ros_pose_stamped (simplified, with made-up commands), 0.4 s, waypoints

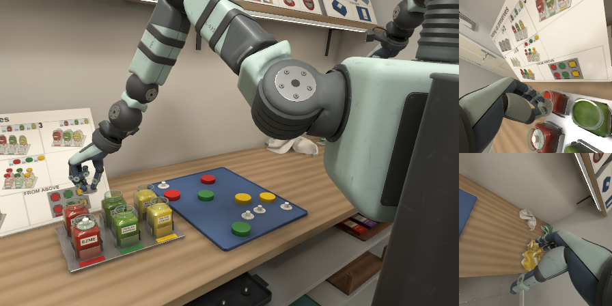R 462 -103 396, 0 0 -100, 100 0 0, 81, tips 13 -10 103, 18 89 104, 3 90 105, -11 90 102. L 283 615 135, -1 -1 -100, 2 -100 1, 5, tips 13 -29 104, 20 -47 105, 5 -46 105, -9 -36 47. Base. Camera -428 333 485, 94 -6 -33, -4 -100 7
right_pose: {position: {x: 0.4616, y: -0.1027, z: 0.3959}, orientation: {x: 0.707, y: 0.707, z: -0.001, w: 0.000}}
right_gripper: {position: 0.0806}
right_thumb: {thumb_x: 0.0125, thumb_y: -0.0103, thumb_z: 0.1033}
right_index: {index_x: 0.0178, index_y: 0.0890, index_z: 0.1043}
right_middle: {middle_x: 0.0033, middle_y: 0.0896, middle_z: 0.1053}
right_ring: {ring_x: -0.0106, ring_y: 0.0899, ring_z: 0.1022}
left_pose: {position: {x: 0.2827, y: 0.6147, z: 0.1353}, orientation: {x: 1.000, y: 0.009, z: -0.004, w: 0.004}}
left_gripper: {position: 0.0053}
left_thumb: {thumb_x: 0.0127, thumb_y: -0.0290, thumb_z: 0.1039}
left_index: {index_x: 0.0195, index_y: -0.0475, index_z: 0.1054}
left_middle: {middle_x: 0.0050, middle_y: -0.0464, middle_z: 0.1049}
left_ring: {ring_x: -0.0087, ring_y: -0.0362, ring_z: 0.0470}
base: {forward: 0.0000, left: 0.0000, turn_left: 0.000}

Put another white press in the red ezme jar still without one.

right_pose: {position: {x: 0.4617, y: -0.1029, z: 0.3958}, orientation: {x: 0.707, y: 0.707, z: -0.001, w: 0.000}}
left_pose: {position: {x: 0.2667, y: 0.6597, z: 0.1365}, orientation: {x: 1.000, y: -0.013, z: -0.005, w: 0.004}}
left_gripper: {position: 0.0000}
left_thumb: {thumb_x: 0.0137, thumb_y: -0.0384, thumb_z: 0.1009}
left_index: {index_x: 0.0184, index_y: -0.0423, index_z: 0.1033}
left_middle: {middle_x: 0.0045, middle_y: -0.0427, middle_z: 0.1034}
left_ring: {ring_x: -0.0087, ring_y: -0.0354, ring_z: 0.0476}
base: {forward: 0.0001, left: 0.0001, turn_left: 0.000}
